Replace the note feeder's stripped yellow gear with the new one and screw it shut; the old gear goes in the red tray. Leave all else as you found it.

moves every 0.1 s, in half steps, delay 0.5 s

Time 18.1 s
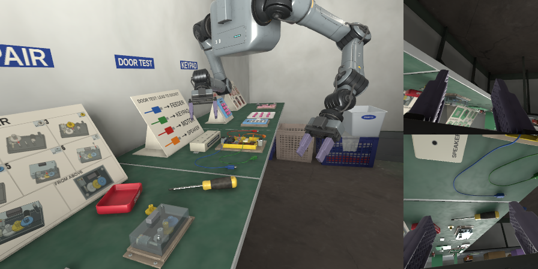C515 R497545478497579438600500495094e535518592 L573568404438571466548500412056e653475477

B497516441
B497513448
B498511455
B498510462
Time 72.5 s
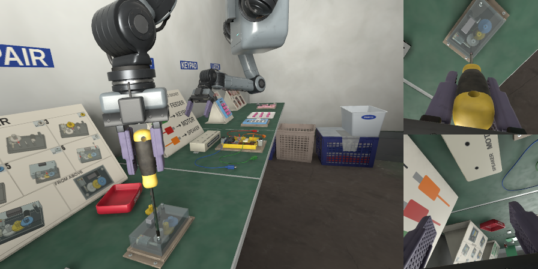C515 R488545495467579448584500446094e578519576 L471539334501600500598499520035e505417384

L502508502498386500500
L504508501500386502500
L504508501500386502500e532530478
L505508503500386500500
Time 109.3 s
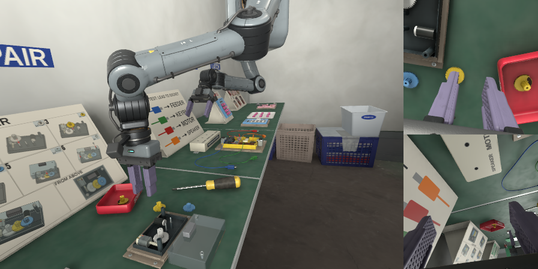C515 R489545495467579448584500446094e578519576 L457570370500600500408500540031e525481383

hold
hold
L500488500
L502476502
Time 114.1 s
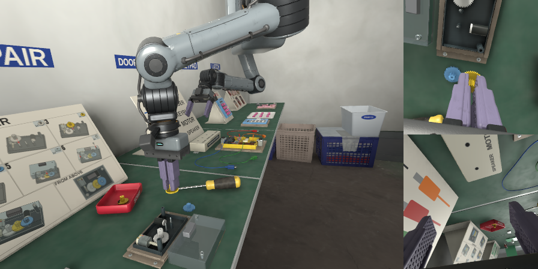C515 R489545495467579448584500446094e578519576 L474565364500600500409500540008e541471373

L500516498
L498512500
hold
hold
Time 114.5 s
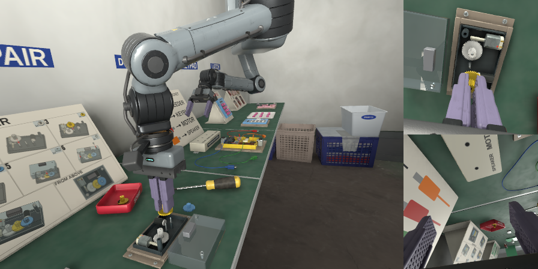C515 R489545495467579448584500446094e578519576 L472567347500600501408500540008e534473375

hold
L502502500
L502504500
L502506500
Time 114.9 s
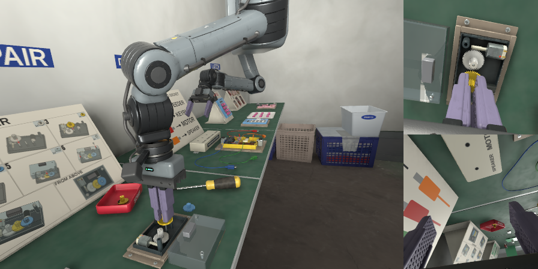C515 R489545496467579448584500446094e578519576 L472571345500600500409500540008e532474376

L500510500
L500510500
L500514500
L500516500
L500516500
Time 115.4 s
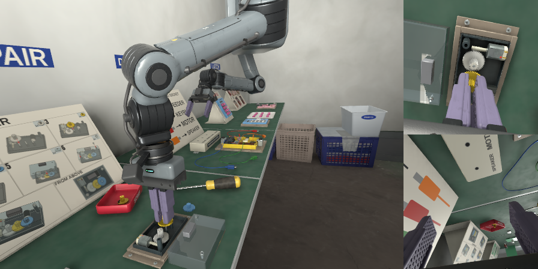C515 R489545495467579448584500446094e578519576 L473572345500600500409500540008e532474377

L500512498
L500508498
hold
hold
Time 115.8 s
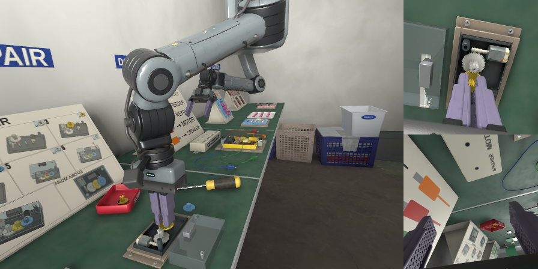C515 R489545495467579448584500446094e578519576 L473574345500600500409500540008e531475377

L500502502500500500513
hold
hold
hold
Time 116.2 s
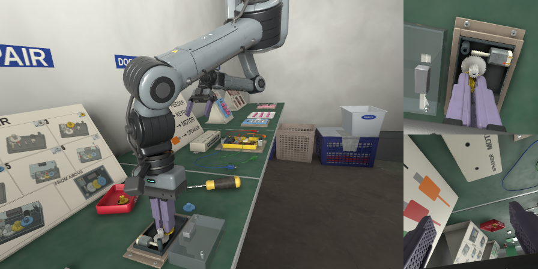C515 R489545495467579448584500446094e578519576 L473576345500600500409500540008e530477378

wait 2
L500494498
L500486500
L500474500
L500462498
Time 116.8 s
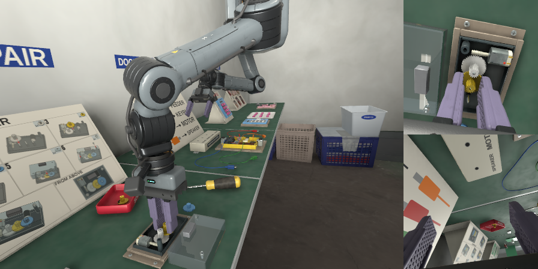C515 R489545495467579448584500446094e578519576 L473577345500600500409500540021e530477378

L503464507500500500510
L511476524
L521488545
L528492560
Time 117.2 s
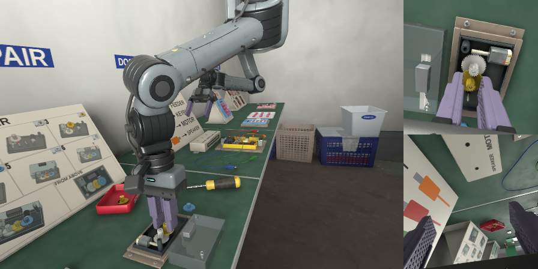C515 R489545495467579448584500446094e578519576 L473575345500600500409500540021e531476378

L529498568
L530508572
L529514566
L522518551
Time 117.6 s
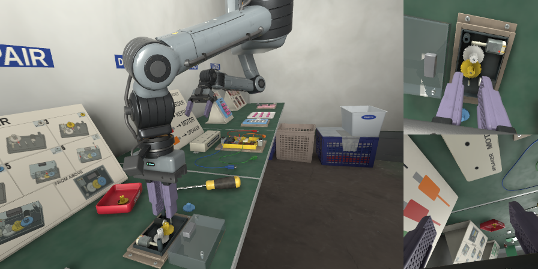C515 R489545495467579448584500446094e578519576 L473568347500600500409500540021e536472375

L514524530
L507532513
L501534504
L498528500
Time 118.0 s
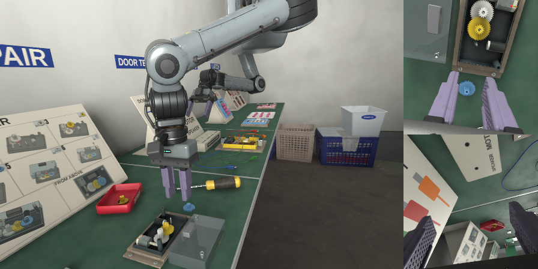C515 R489545495467579448584500446094e578519576 L480568362500600499409500540031e546469371

L500518498
hold
hold
hold
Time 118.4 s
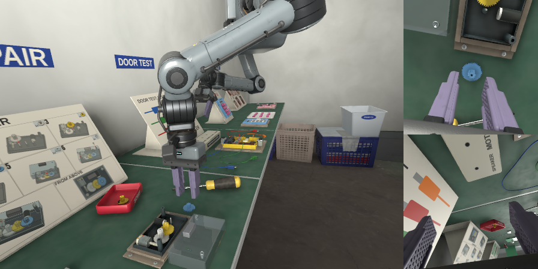C515 R489545495467579448584500446094e578519576 L483573369500600500408500540031e548470372

L498508500
L498516500
L498516502
L500512500
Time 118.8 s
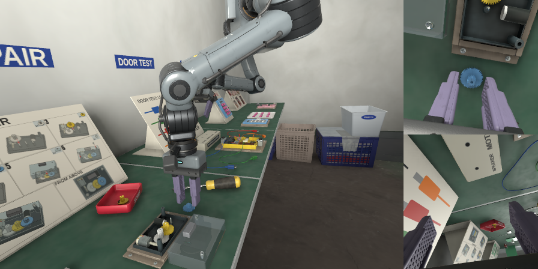C515 R489545495467579448584500446094e578519576 L483578369500600500408500540031e547473373

L500508500
hold
hold
L500498500500498500468
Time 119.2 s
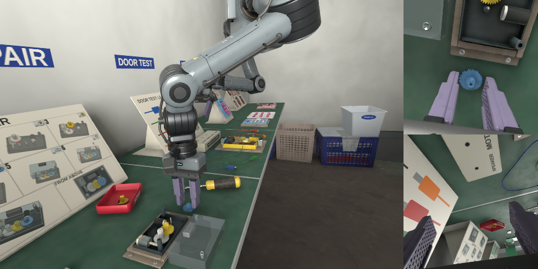C515 R489545495467579448584500446094e578519576 L483579369500600500409500540031e547474374

hold
hold
hold
hold
